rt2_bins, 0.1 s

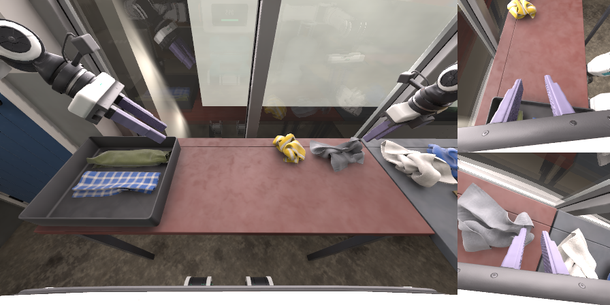R 563 -536 893, 29 -7 -96, 18 -97 13, 30. L 467 188 1002, 7 -63 -78, -97 -23 9, 44. Base. Head 0 49. Camera 148 0 1280, 66 0 -75, 0 -100 0

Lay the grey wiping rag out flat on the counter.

0 129 128 127 125 124 138 196 127 127 129 123 126 125 166 128 128 128 128 128
